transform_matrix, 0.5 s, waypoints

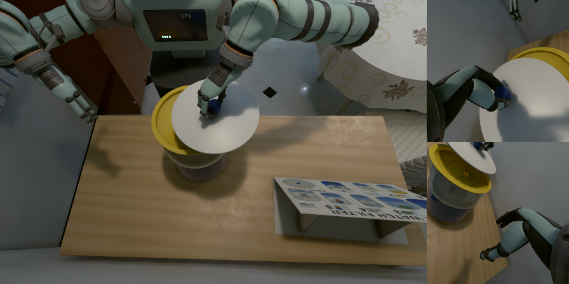R 440 -199 340, 0 0 -100, 75 66 0, 67, tips 13 -1 104, 18 79 105, 3 79 105. L 455 126 364, 0 1 -100, -73 69 1, 24, tips 13 -20 104, 18 -57 105, 3 -56 105. Base. Camera 734 145 783, -41 -4 -91, -2 100 -4
right matrix: -0.660 0.752 -0.003 0.440 0.752 0.660 0.002 -0.199 0.004 -0.001 -1.000 0.340; gripper: 0.067; thumb: 0.013 -0.001 0.104; index: 0.018 0.079 0.105; middle: 0.003 0.079 0.105
left matrix: -0.685 -0.728 0.000 0.455 -0.728 0.685 0.009 0.126 -0.007 0.006 -1.000 0.364; gripper: 0.024; thumb: 0.013 -0.020 0.104; index: 0.018 -0.057 0.105; middle: 0.003 -0.056 0.105
base: 0.000 0.000 0.000

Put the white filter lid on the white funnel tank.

right index: 0.018 0.080 0.105
left matrix: -0.815 -0.580 0.002 0.440 -0.580 0.815 -0.001 0.064 -0.001 -0.002 -1.000 0.354; gripper: 0.009; thumb: 0.015 -0.041 0.098; index: 0.017 -0.043 0.101; middle: 0.003 -0.050 0.103
